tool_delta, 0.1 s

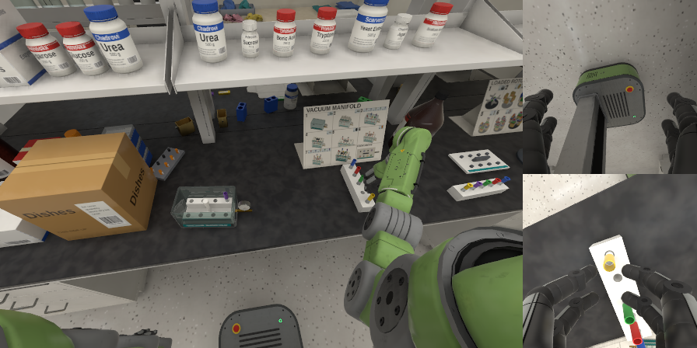R 455 662 454, 0 100 0, -98 0 22, 28, tips 18 -22 147, 18 22 146, -18 22 146, -18 -22 147. L -440 991 -72, 29 96 -3, 12 0 99, 126, tips 18 74 147, 18 -74 147, -18 -74 147, -18 74 147. Base. Head -8 51. Camera 1685, 0 78 62, 100 0 0

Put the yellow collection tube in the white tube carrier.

R500500516500500500499t500501500i500499500m500499500r500501500 L500500500500500500500r500500500 B500500500
